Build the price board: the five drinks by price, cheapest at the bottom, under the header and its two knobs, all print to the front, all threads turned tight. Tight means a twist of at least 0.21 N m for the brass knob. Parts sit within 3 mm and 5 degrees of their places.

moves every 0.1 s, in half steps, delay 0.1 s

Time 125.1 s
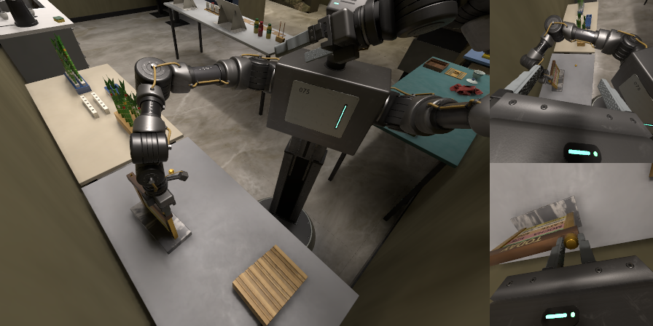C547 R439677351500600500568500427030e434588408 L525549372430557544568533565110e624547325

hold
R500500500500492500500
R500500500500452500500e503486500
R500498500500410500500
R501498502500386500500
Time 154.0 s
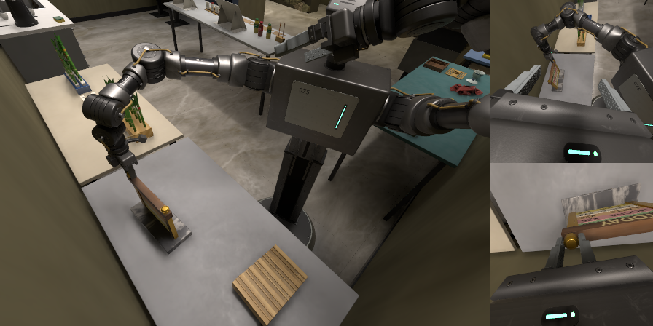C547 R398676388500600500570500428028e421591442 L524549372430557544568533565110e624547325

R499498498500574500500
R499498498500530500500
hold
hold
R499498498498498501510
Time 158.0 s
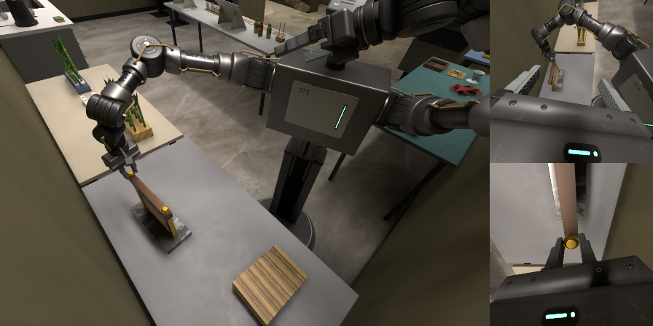C547 R398676388500600500443500418028e422586441 L524549372430557544568533565110e624547325

hold
R499498498500508500493
R499498498500546500500
R499498498500590500500
R499498498500616500500
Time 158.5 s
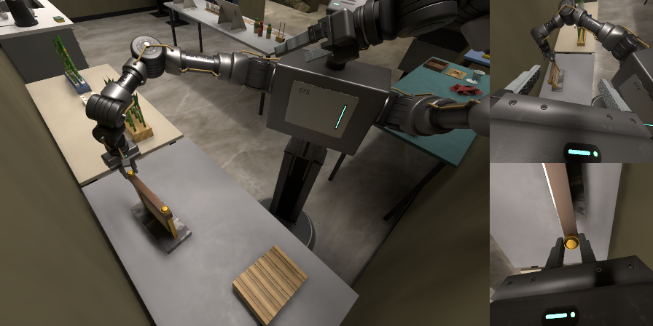C547 R398676388500600500428500431028e422586441 L525549372430557544568533565110e624547325

R500498500500620500500
R500500500500620500500
R500500500500622500500
R500498500498620501500
R500498500500620500500e500500503
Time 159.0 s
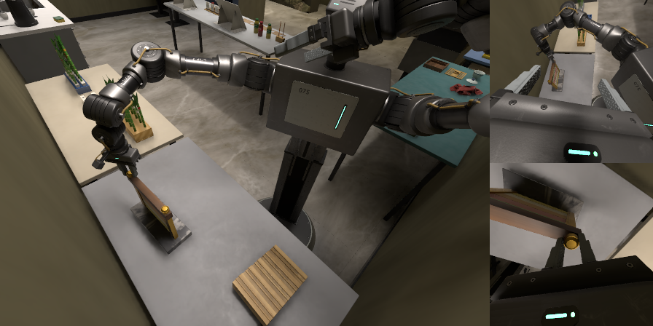C547 R398676388500600500404500527028e421590441 L524549372430557544568533565110e624547325

R502498499500620500500
R502500499500620500500e500500500
R502500499500620500500e501492502
R502500499500620500500
R502500499500620500500
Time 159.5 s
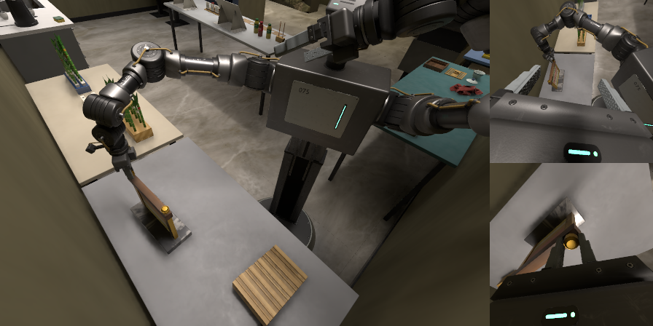C547 R398676388500600500476500597028e421591442 L524549372430557544568533565110e624547325

R502498499500618500500e500500500
R502498499500620500500
R502500499500620500500e502492499
R502500499500618500500
R502500499500618500500
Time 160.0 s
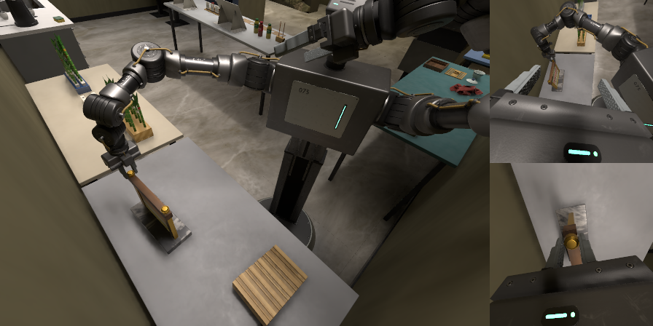C547 R398676388500600500572500570028e421591442 L524549372430557544568533565110e624547325

R500500497500622500500e500500500
R500498497498620501500
R500498497498620501500e500498500
R500500497497620500500e500498500
R500500497497618500500
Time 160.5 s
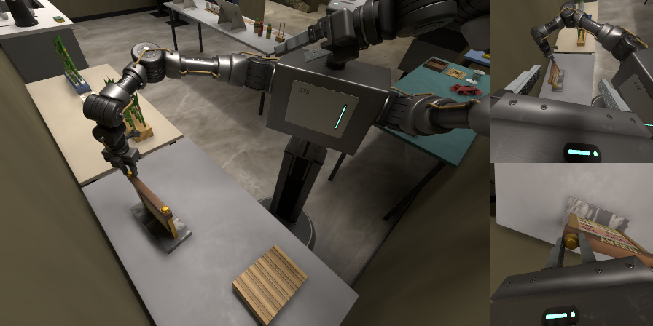C547 R398676388500600500596500472028e421591442 L524549372430557544568533565110e624547325

R500500497500618500500e500500500
R500500497500620500500e502494499
R500500497500614500500
R500498497498574501500
R499498498498530501500
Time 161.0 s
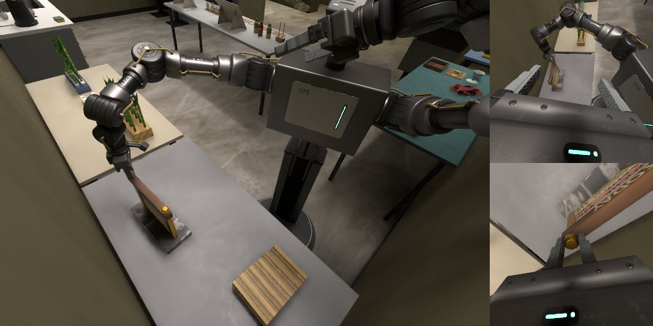C547 R398676388500600500529500404028e421591442 L525549372430557544568533565110e624547325

hold
hold
R499498498500500500510
hold
hold
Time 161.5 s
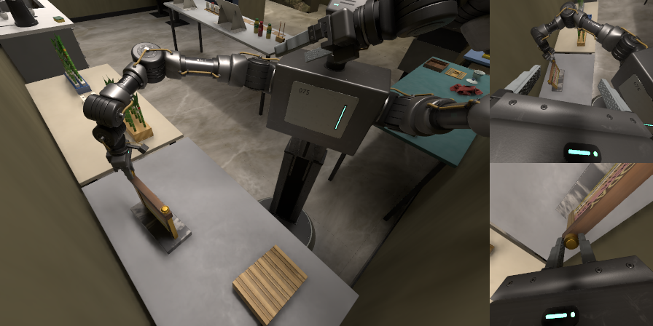C547 R398676388500600500523500403029e421591442 L525549372430557544568533565110e624547326

hold
R500500500500492500500
R503500500500452500500
R503500500500410500500
R500500500500386500500e503482500
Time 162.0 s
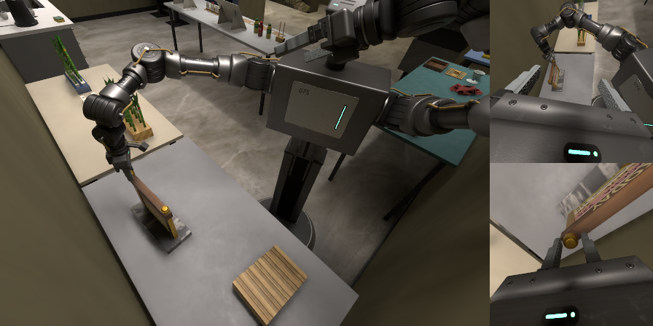C547 R398676388500600500542500409038e421591442 L524549372430557544568533565110e624547326

R500500500500380500500
R500500500500380500500
R501500502500382500500
R500498500500380500500
R500498500500378500500
